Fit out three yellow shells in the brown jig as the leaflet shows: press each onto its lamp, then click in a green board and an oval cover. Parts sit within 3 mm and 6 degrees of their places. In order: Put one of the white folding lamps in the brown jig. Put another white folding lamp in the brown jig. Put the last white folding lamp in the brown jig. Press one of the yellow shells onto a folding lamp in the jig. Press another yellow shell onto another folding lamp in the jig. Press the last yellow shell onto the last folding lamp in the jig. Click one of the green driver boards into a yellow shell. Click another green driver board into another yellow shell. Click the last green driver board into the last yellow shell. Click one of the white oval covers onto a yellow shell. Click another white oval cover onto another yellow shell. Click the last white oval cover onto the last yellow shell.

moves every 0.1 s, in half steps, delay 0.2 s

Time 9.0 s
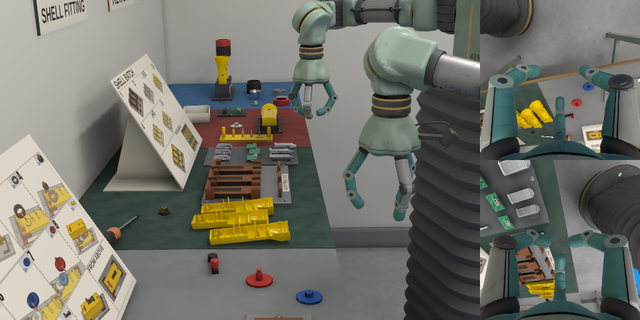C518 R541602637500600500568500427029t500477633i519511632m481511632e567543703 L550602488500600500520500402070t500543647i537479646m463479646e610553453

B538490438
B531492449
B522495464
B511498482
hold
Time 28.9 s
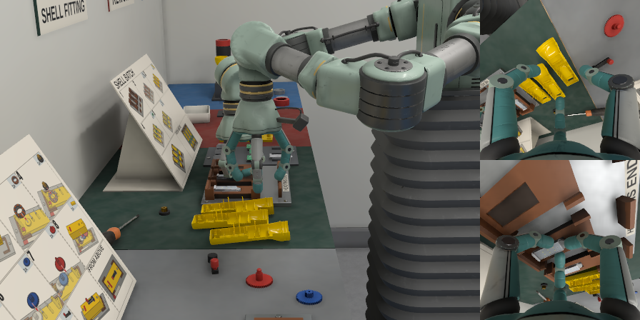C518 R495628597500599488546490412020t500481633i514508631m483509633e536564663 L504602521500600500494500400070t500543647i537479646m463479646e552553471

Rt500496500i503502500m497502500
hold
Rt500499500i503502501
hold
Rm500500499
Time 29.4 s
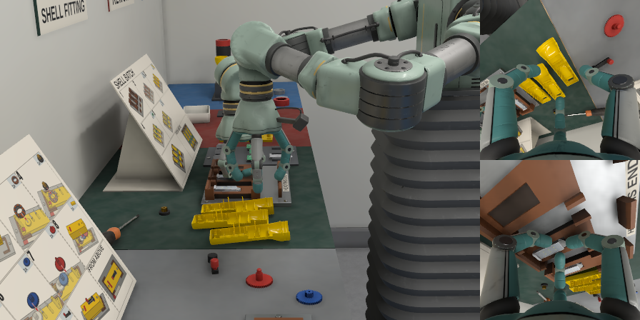C518 R495628597500599488546490412027t500477633i517509632m481511633e536564663 L504602521500600500494500400070t500543647i537479646m463479646e552553471

hold
Ri501501500
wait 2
R506480505 L495504520t500498500i497502500m503502500
R512464517497500500500 L487514540499498499500t500492498i490506498m510506498
R531460546493500502500 L474530572500498497500t500497500i496502500m504502500
R552470576489500500500 L464540595498498496500t500501500i501499500m499499500
R570484601484500499500 L456548612500498494500
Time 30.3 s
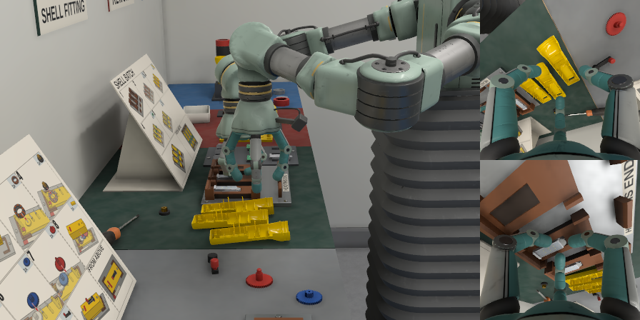C518 R495626598499599488546490412029t500477633i519511632m481511632e536563664 L504603523500600500494500400064t500540646i534480646m466480646e551553472

R579492612482498499500 L453550621498496496500
R582496614482498499500 L452550619498496496500
R583496613482498499500 L456550615500496497500
R583498613483500501500 L461542598500498497500e456514603
R583498613482500499500 L470532576e468506582
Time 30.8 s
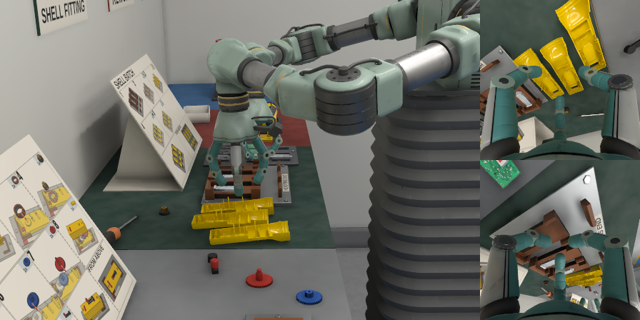C518 R507623616499598478546481413029t500477633i519511632m481511632e546565688 L495612544504600499496499400065t500541646i535480646m465480646e538559491

R582498612483500501500 L482518546
R577498608484498499500
R567498592487498499500
R552496570489498500500
R533496541493500499500
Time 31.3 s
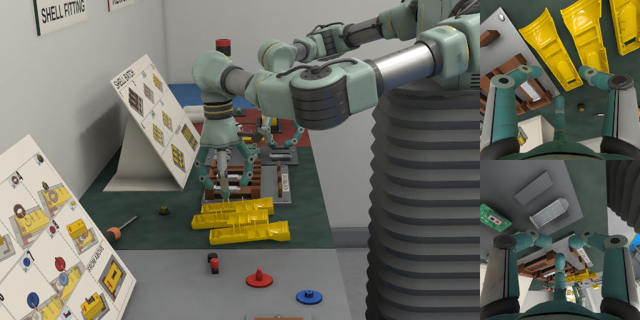C518 R523623638499594466546471416029t500477633i520511632m481511632e568566713 L489619558506600499497499400065t500541646i535480646m465480646e532561506

hold
R507498504499500499500
hold
R501498499
hold
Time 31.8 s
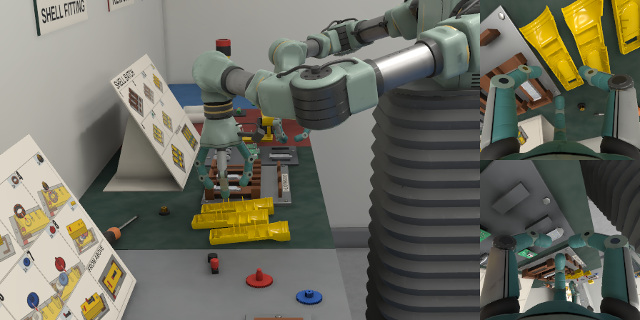C518 R530623648500592461547466418029t500477633i520511632m481511632e579564721 L488619558506600499497499400065t500541646i535480646m465480646e532561506

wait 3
R501498496
hold
R501498496
hold
hold
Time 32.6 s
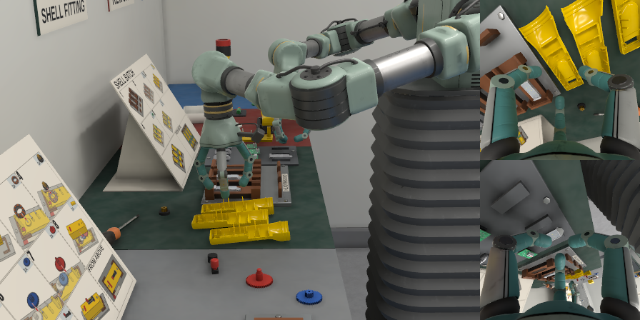C518 R529623648500592461547466418029t500477633i520511632m481511632e579565721 L488619558506600499497499400065t500541646i535480646m465480646e532561506

hold
R494498497500498494500
R484498499500494489500
R470498500499490480500
R463498501499488475500
R465504500499488477500
R474512498498490482500
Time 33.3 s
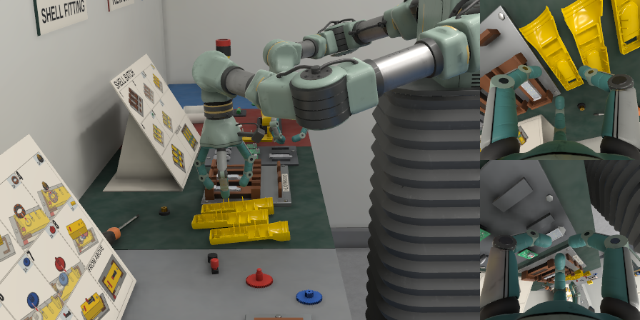C518 R528623648505592461547463420029t500477633i520511632m481511632e576565719 L489619558505600499497499400065t500541646i535480646m465480646e532561506

R487512499
hold
R500500500
hold
hold
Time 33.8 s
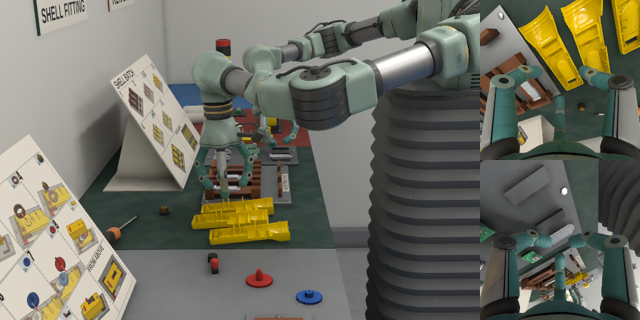C518 R523625648519590461547457423029t500477633i520511632m481511632e568565713 L488619558506600499497499400065t500541646i535480646m465480646e532561506

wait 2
R504498498502496504500t500496500i504502500m496502500
R504500498502492507500
R506502497503486511500
R506502497502484513500m498501500
R506502497502482515500
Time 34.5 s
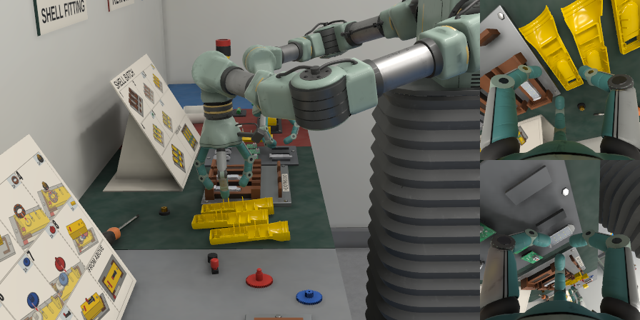C518 R523625648518591462549458423034t500475633i522513632m478512632e568565714 L488619558506600499497499400065t500541646i535480646m465480646e532561506

R506502497502482515500
R506502497502482515500
R507502496502482515500
R506502497502482515500
R507502496502482515500
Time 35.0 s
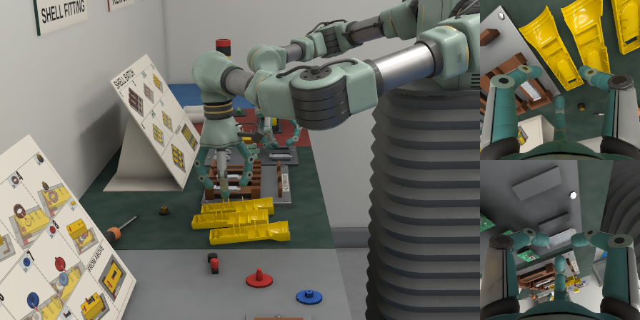C518 R523626647513593465561464430038t500473633i523513632m477513633e569565714 L488619558506600499497499400065t500541646i535480646m465480646e532561506

R506502497502482515500
R508502497502482515500
R507502498502482515500
R507502498502482515500
R506502497502482515500
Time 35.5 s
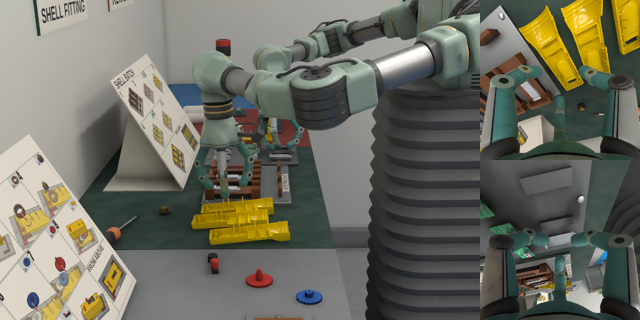C518 R524627647508594467573472438038t500473633i523513632m477513633e570564715 L488619558506600499497499400065t500541646i535480646m465480646e532561506

R507504496502482513500
R505506494502484513500
R505510494500486511500
R504516493
R504520493
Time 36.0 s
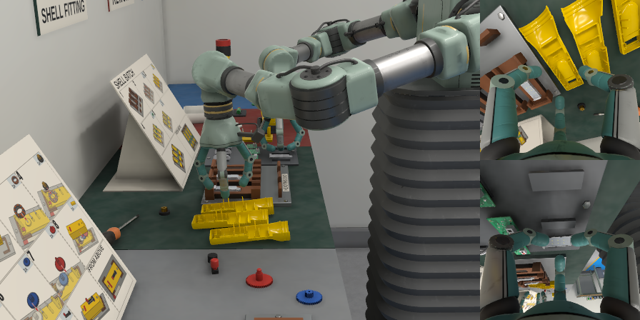C518 R525628647502595469583481447038t500473633i523513632m477513633e572565716 L488619558506600499497499400065t500541646i535480646m465480646e532561506

hold
R503508494501500501500
hold
Rt500504501i497498500m504498500
Ri496498500
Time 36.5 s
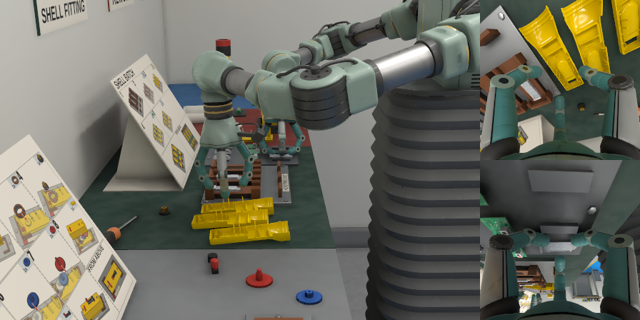C518 R525631646500595469585484450037t500474632i523513632m477513633e572566716 L488619558506600499497499400065t500541646i535480646m465480646e532561506

Rt500504501i496498500m504498500
R501498499t500503500i496498500m504498500
Rt500503500i496498500m504498500
Rt500499500i499500500m501499500
Rt500500499i497499498m503498498
